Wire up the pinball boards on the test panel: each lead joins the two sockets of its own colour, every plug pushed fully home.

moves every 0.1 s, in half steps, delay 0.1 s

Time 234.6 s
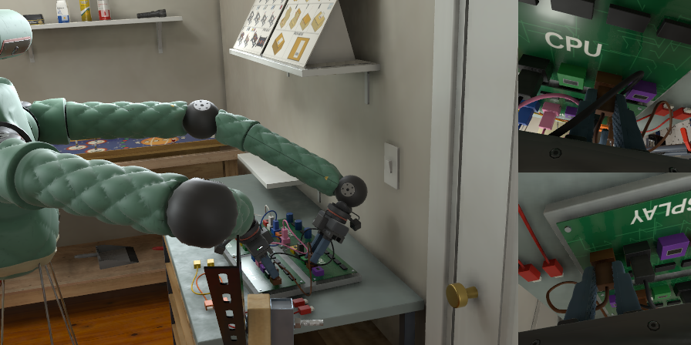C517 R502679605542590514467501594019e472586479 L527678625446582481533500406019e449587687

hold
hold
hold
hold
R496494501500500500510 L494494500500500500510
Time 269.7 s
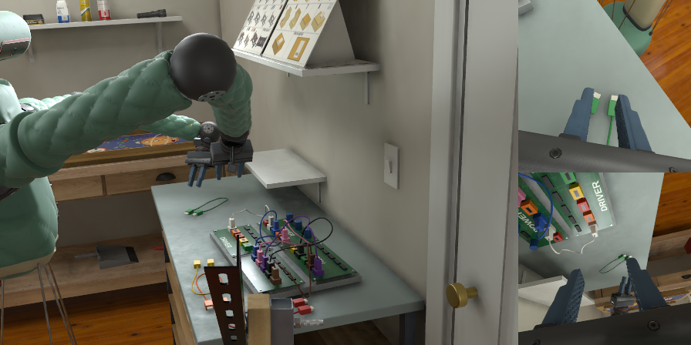C517 R472625658484580558404499473049e474531509 L429669770473574439410504544026e322592797

L484570533494496511500
L491548518
R497496497 L496528505
L496510499502500501500
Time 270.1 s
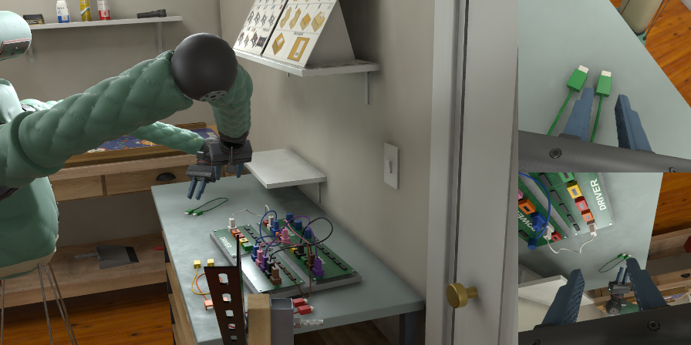C517 R471625658483579559404499473049e474531509 L427680775470571436409500543026e324596796

L497500497
hold
hold
hold
hold
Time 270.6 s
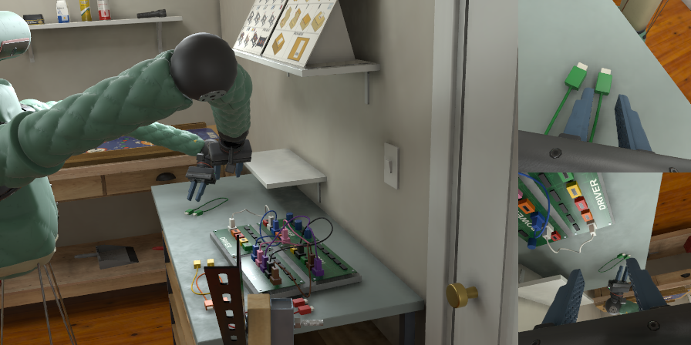C517 R471625658483579559404499473049e475531509 L427682775470571437410500543026e325596796

R499498496 L499496496
R498498493 L500494494
R498498493 L500494494
hold
hold
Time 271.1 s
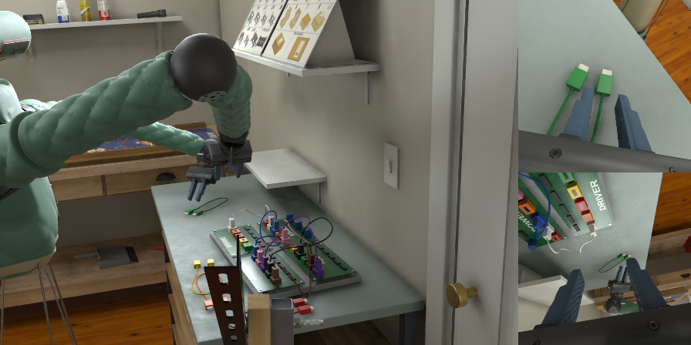C517 R471625657483579559404499473049e474531508 L427681774470571437410500543026e325596796

L496502492
L494508487
L490516481500502500500
L486522474
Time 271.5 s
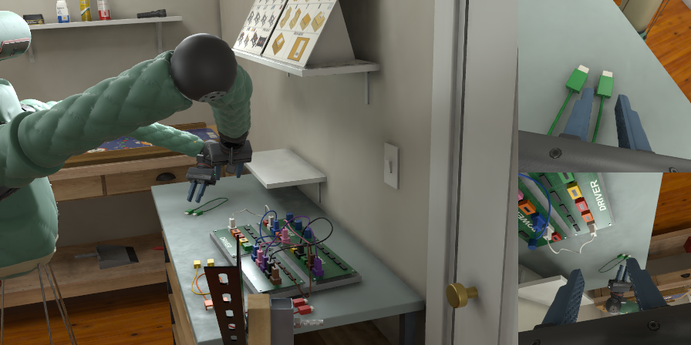C517 R471625657483579559404499473049e474531508 L427683773470571437410500543026e325597796

L487524472
L489520477
L492516482
L493508489
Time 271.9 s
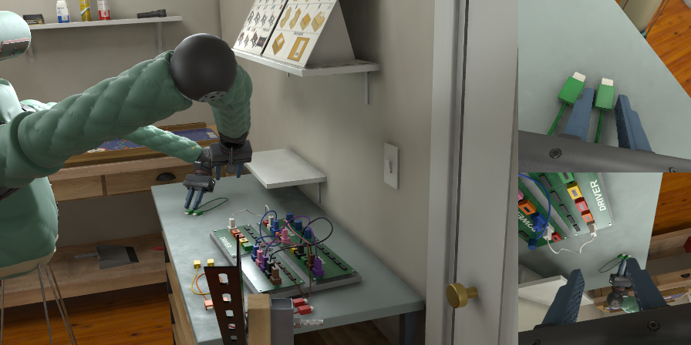C517 R471625657483579559404499473049e474531508 L424688768469571437410500543026e324598796

L496504494
L497502497
hold
L499498497
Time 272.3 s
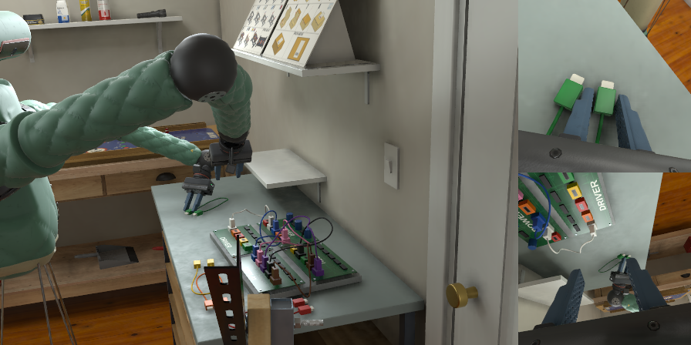C517 R471625657483579559404499473049e474531508 L424690767470571437410500543026e324599796

L499496497501500498474
hold
hold
hold
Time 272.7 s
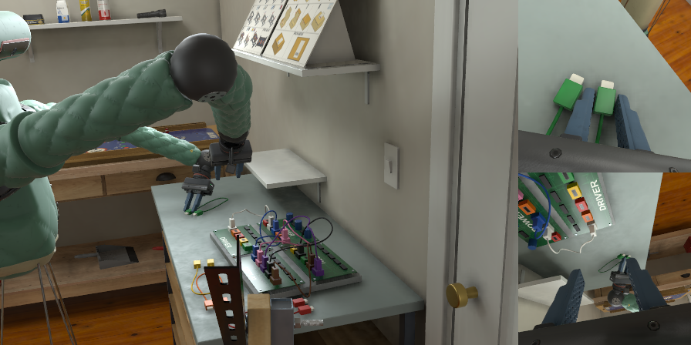C517 R471625657483579559404499473049e474531508 L424690767470572437410501543019e324599796

hold
L499488497e522496499
L499474496503500499500e513492500
L503452492506500496500e497488501
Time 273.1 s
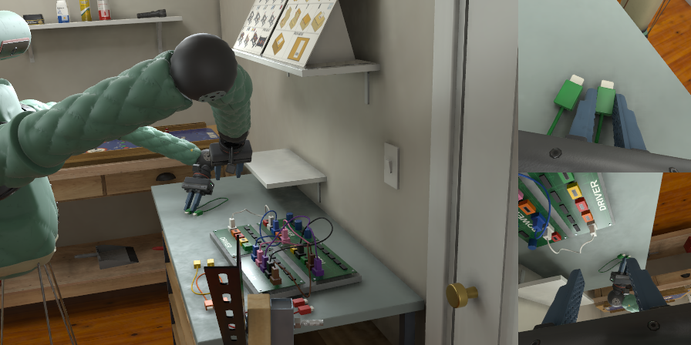C517 R472625658483579559404499473049e474531508 L424689767470572437410500543019e324598796

L504432489507500492500e489482502
L507410488508500490500
L507398486509500488500
L507394486509500488500
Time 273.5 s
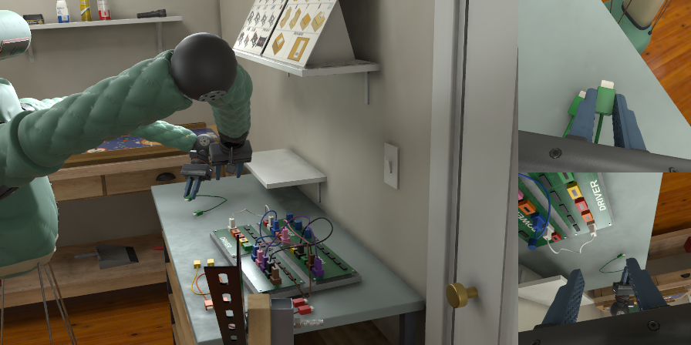C517 R471625657483579559404499473049e474531508 L425671765476578442410504544019e316592797

L508392484509500488500
L510394484511502487500
L511392483512502485500e497474501
L511392483511500487500e497472501
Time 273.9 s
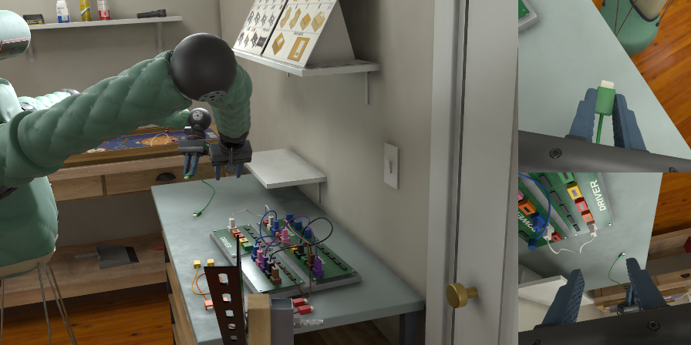C517 R471625657483579559404499473049e475531508 L427651762483584448411509545019e312587797

L509394482511500487500
L513392477512502485500
L511394474512502485500
L513396471511500487500
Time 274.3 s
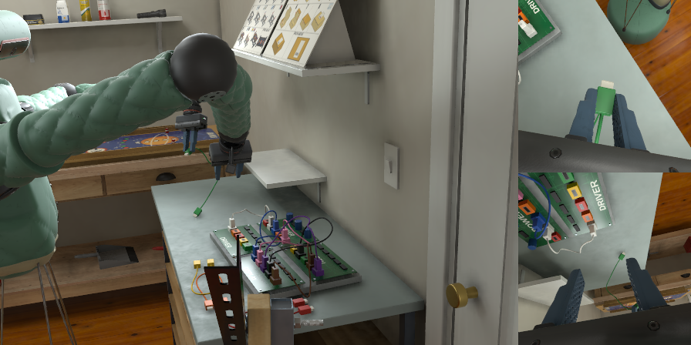C517 R471625657483579559404499473049e475531508 L430625757493590457413515547019e308581797

L516392467512500485500
L517398464512502485500e530474500
L516404461512502485500
L518408456513500488500
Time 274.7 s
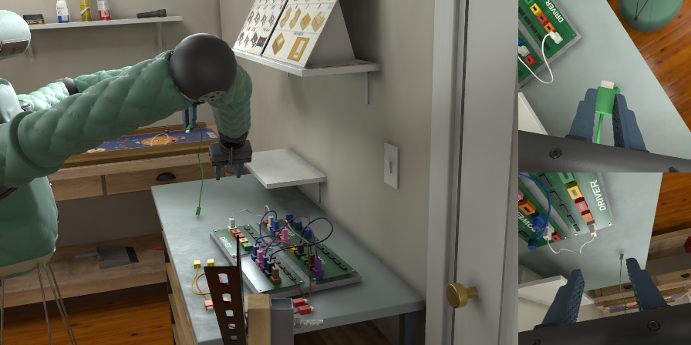C517 R471625657483579559404499473049e475531508 L434603750503594465415521549019e311576797

L519412454513500488500
L521410448514502486500
L521412448512502485500e550468497
R497496503 L522412444512500485500e555462494
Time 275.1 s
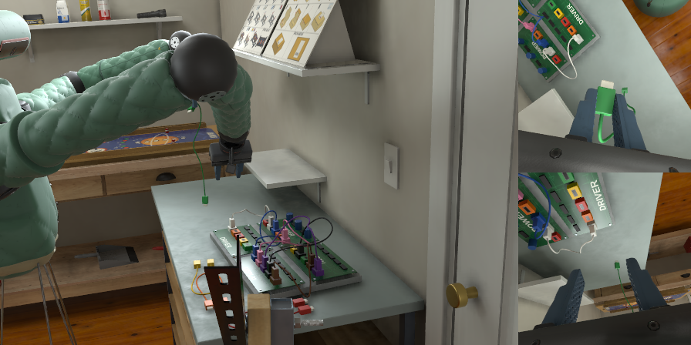C517 R472625657483579559404499473049e475531509 L438587741511596474418524551019e317572797

R491494512 L523410442512500485500
R486494527 L523410442513502488500
R483492541499502497500 L523408442513502488500
R479492552 L521412448511500487500e560456486
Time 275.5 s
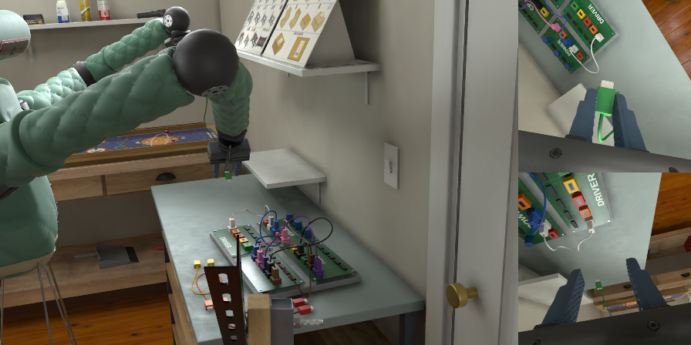C517 R470625662483579559404499474049e475530513 L444567729521596483421527554019e328563796

R476490561 L517412453511500487500e555452484
R473490565 L514410456510500489500
R474488561498500499500 L513420458507500492500
R473490563 L512438462507502492500
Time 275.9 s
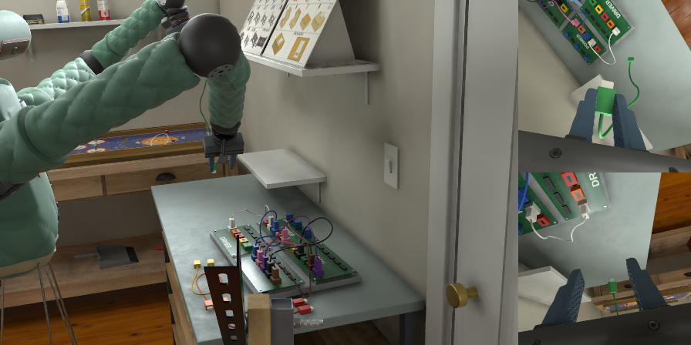C517 R464623678484580557403500474049e475522533 L448547719530595490423530557019e342551791

R474490561 L511462470506502494500
R476490555501502498500 L509480476506500496500
R482490544 L505492481504500495500
R485492531 L501496485
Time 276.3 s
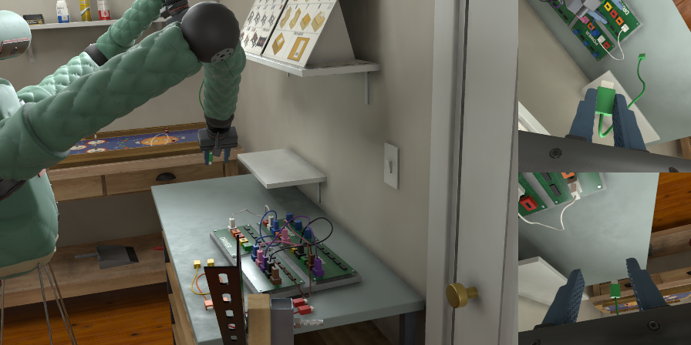C517 R460622689485581557403500475049e474518544 L450542714533594494425530558019e346547789

R489494517500500500500 L500496487501500498500
R496496505 L502498490503500499500
hold
L498496495
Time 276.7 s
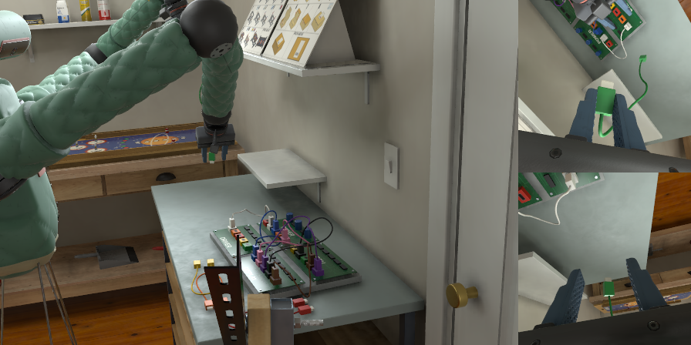C517 R459622693485581557403500475049e473516550 L451542713534594495425531559019e348547789

hold
R496496499
hold
R496496499 L497498497
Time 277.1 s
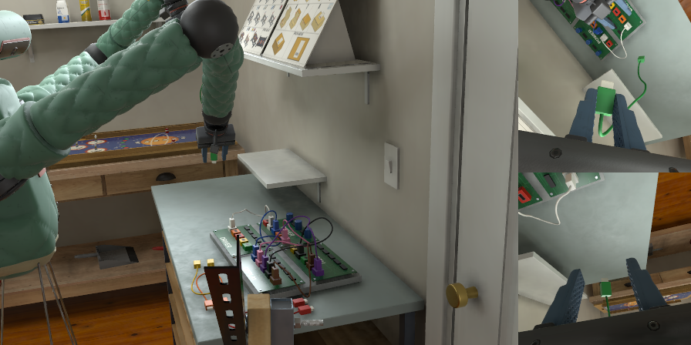C517 R459621693485581557403500475049e473516550 L451542713534594495425531559019e347547789

R496496499 L495498496
hold
L498496495
hold
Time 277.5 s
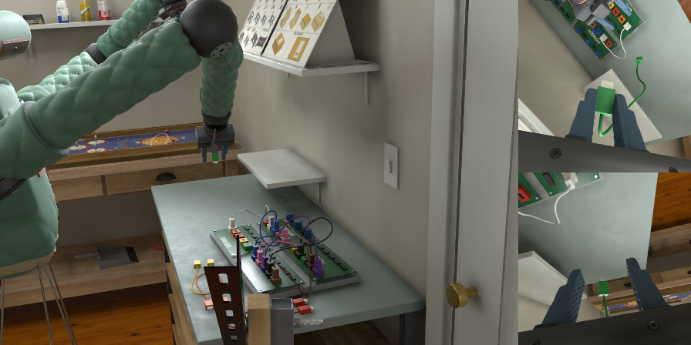C517 R459621694485581557403500475049e473516550 L450542713534594495425531559019e347547789

hold
hold
hold
hold
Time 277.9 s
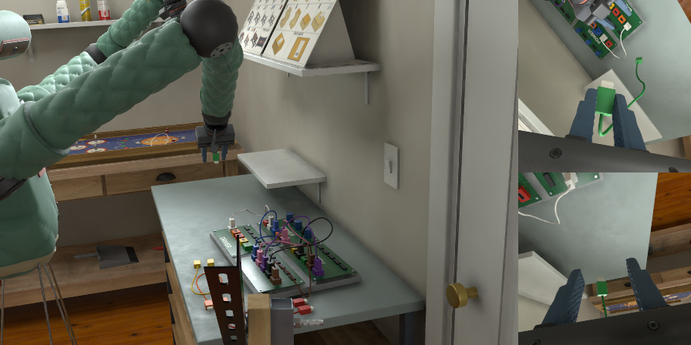C517 R459621693485581557403500475049e473516550 L450542713534594495425531559019e347547789

hold
hold
hold
hold
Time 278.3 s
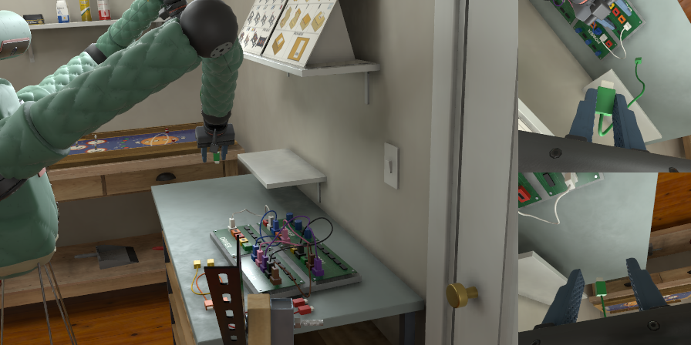C517 R459621693485581557403500475049e473516550 L450542713534594495425531559019e347547789

hold
Re503506514
Re488480528
Re476466536
Re476466536
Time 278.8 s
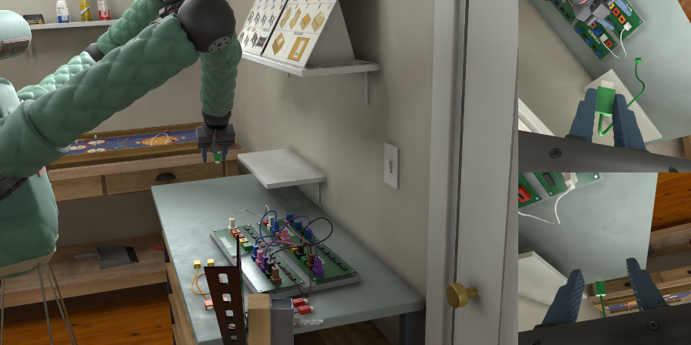C517 R459621693485581557403500475049e471512553 L450542713534594495425531559019e347547789

Re479472535
Re482478532
Re482484532
Re485486531
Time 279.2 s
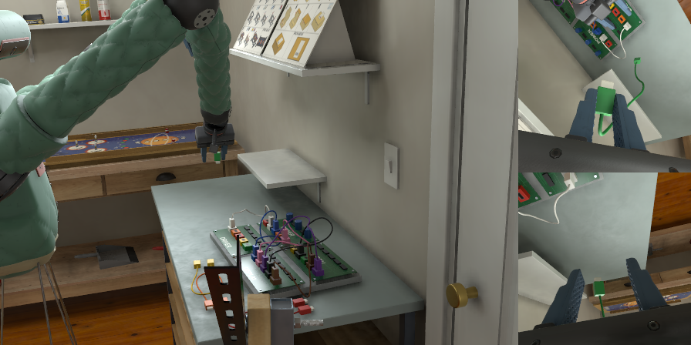C517 R458621694485581557403500475049e462499560 L450542713534594495425531559019e347547789

Re484486533
Re485488531
Re487490531
Re487492529
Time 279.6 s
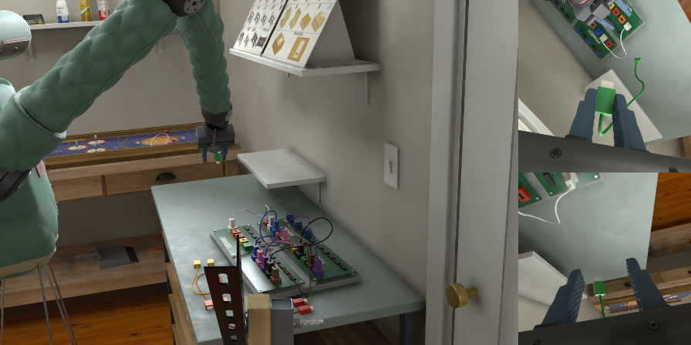C517 R459621694485581557403500475049e456494566 L450542713534594495425531559019e347547789

Re489492530
Re487494531
Re487494531
R498500499500502500500
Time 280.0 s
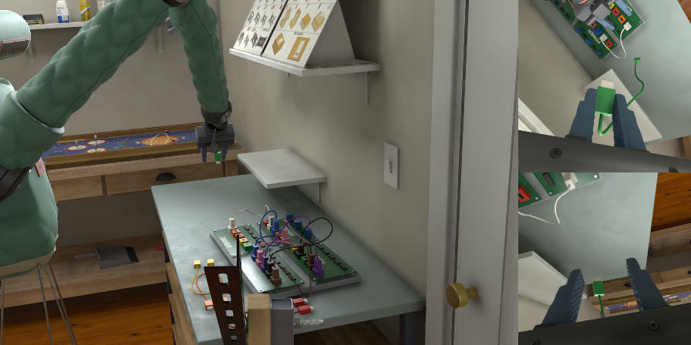C517 R459621694485581557403500475049e453490569 L450542713534594495425531559019e347547789

R496502511498508499500e489498543
R495506526498516499500e477496564
R492510546498524499500e467496586
R490516556498532499500e460500598
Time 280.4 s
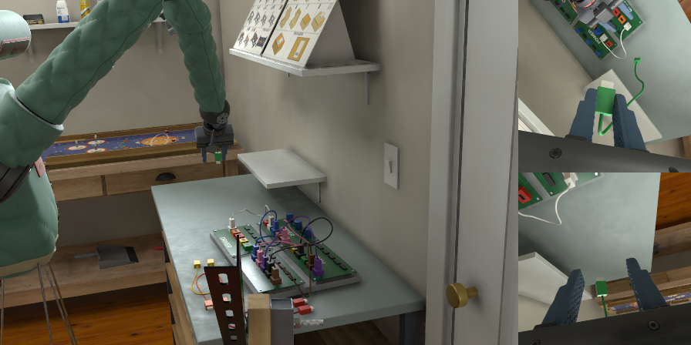C517 R458623698490581557401500483049e445486581 L450542713534594495425530559019e347547789

R490516562498534499500
R491516561500534500500
R492514557503534499500
R492512550503532499500
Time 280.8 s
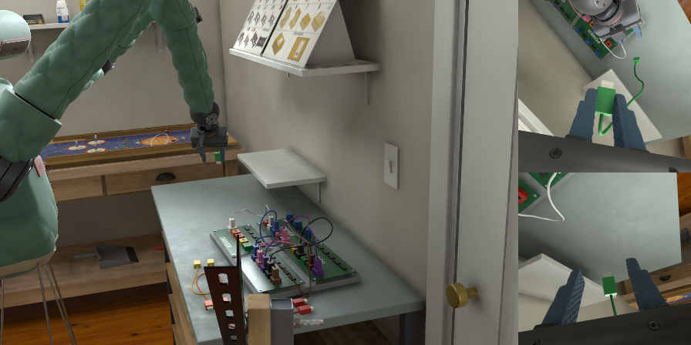C517 R456627712505582557400500509049e433485602 L450542714534594495425531559019e347547789

R493508536503522499500
R494504521503514499500
R499500508
hold
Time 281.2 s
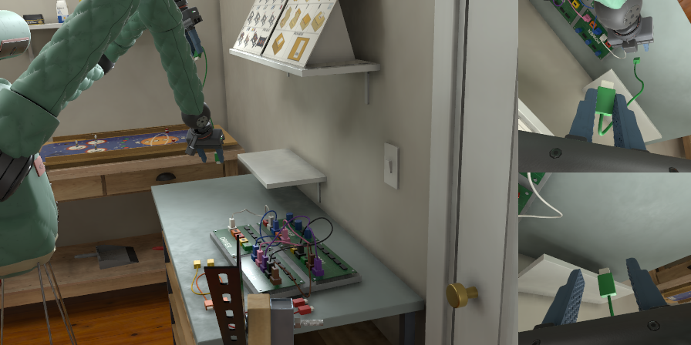C517 R455629720514581557403500524049e426485611 L450542713534594495425531559019e348546789

hold
hold
hold
hold
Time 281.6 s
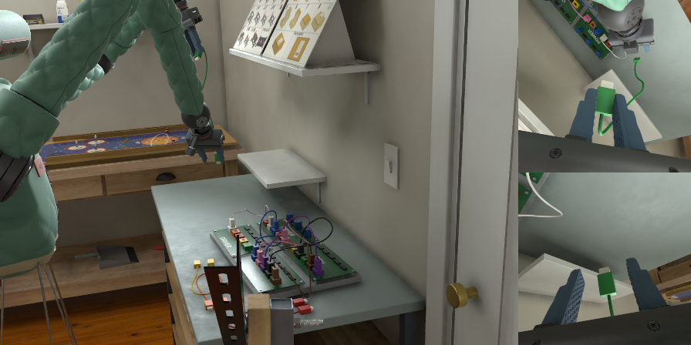C517 R456629720514581557403500524049e426485611 L450542713534594495425531559019e348546789

hold
hold
R499498496
hold
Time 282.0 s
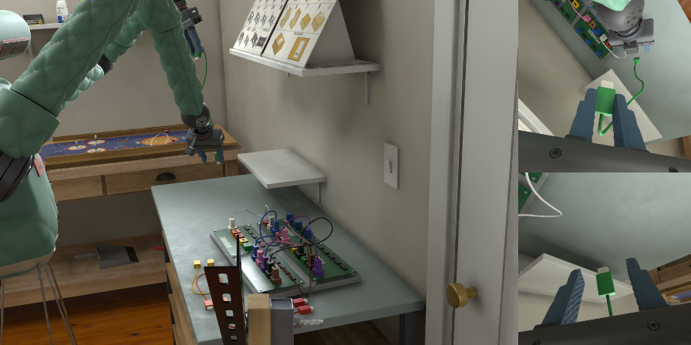C517 R456629720514581557403500524049e426485611 L450542713534594495425531559019e348546789

hold
hold
hold
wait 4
Re514516507
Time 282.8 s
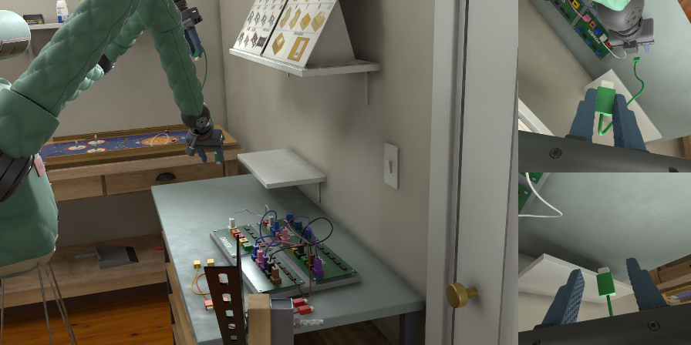C517 R456630720514581557403500524049e426485611 L450542713534594495425531559019e348546789

hold
hold
hold
hold
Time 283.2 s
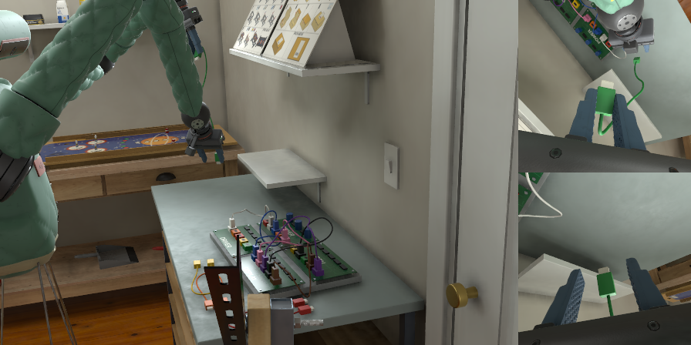C517 R456630720514581557403500524049e428486610 L450542713534594495425531559019e348546789

Re509514512
hold
hold
hold
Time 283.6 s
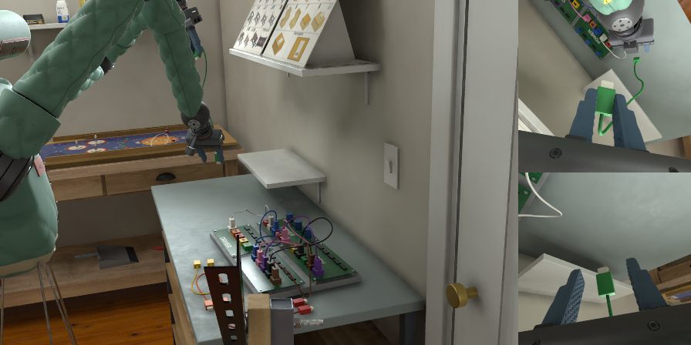C517 R456629720514581557403500524049e430487608 L450542713535594495425531559019e348546789

Re506514513
hold
hold
Re506514513
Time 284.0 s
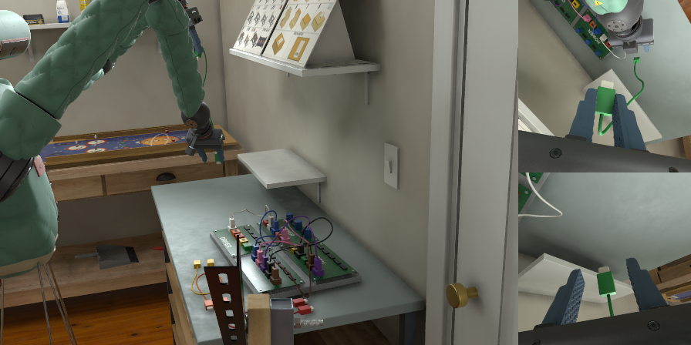C517 R456629720514581557403500524049e433488606 L450542713534594495425531559019e348546789

hold
Re517518506
Re528524499
Re536530494
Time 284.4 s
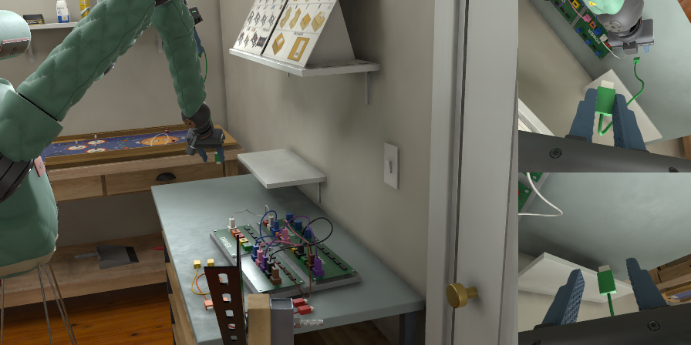C517 R456629720514581557403500524049e439490603 L450542713534594495425531559019e348546789

Re543538488
Re554546481
Re559554477
Re563560472
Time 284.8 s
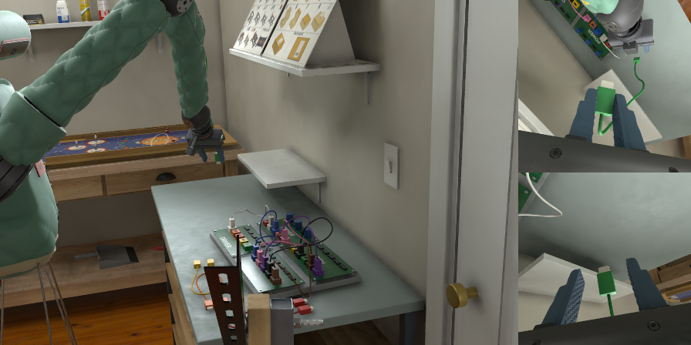C517 R456629720514581557403500524049e452499594 L450542713534594495425531559019e347546789

Re563566474
Re563572472
R497498497e561576473
Re556576474
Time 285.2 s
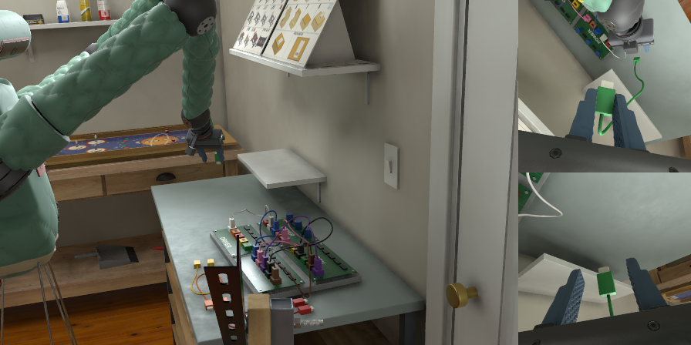C517 R456630720514581556403500524049e465512585 L450542713534594495425531559019e347547789

Re554580475
Re551584478
Re548586479
R502496501e533566491
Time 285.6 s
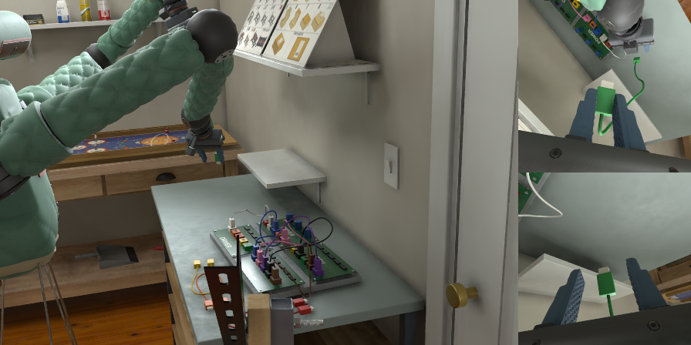C517 R456630720514581556403500524049e475527579 L450542713534594495425531559019e347547789

R505496510496500499500e512536513
R508496520494500498495e497516533
R508498531494500498500
R508498531494500498491
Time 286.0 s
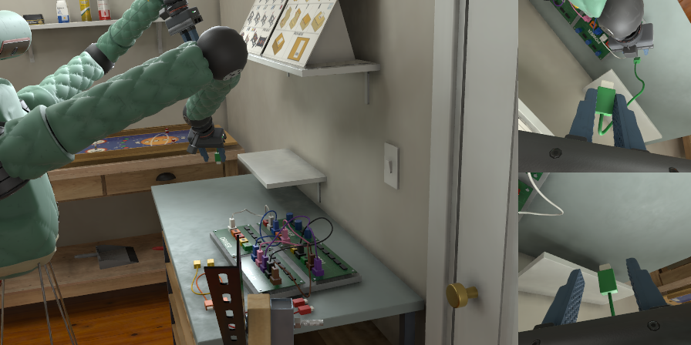C517 R458630723515583554403502524047e475531583 L450542713534594495425531559019e347547789

R507498522
R504498512500500500496
R503496503
hold
